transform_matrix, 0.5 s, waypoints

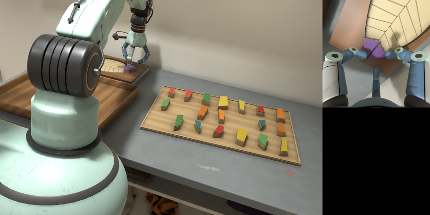R 633 141 59, -2 9 -100, 99 14 -1, 46, tips 0 -31 132, 27 15 133, -27 15 133. Base. Camera -524 -368 600, 82 25 -51, 35 -93 10
matrix: -0.142 0.990 -0.024 0.633 0.985 0.144 0.094 0.141 0.097 -0.010 -0.995 0.059; gripper: 0.046; thumb: 0.000 -0.031 0.132; index: 0.027 0.015 0.133; middle: -0.027 0.015 0.133
base: 0.000 0.000 0.000

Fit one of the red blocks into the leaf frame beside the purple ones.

matrix: -0.078 0.997 -0.020 0.534 0.995 0.079 0.056 -0.017 0.057 -0.015 -0.998 0.079; gripper: 0.047; index: 0.027 0.016 0.133; middle: -0.027 0.016 0.133
